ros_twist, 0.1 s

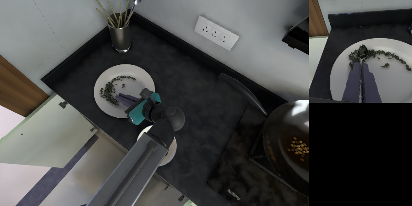R 814 240 70, 0 85 -53, 98 -11 -18, 5. Camera 642 -8 676, 36 19 -91, 59 -81 7

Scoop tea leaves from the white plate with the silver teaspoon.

twist: {linear: {x: -0.044, y: -0.124, z: 0.054}, angular: {x: 0.00, y: 0.00, z: 0.00}}
gripper: {position: 0.000}
